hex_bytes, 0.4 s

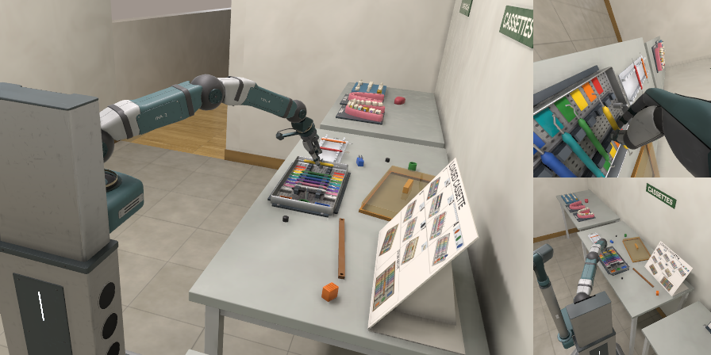R 231 597 1510, 43 88 -21, 28 9 96, 0, tips 15 36 124, 16 56 126, 7 45 63. Base. Camera 656, 3 41 91, 100 -7 0

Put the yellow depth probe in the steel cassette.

8A180C92C800800800FFF800800800800800800800800800800800800
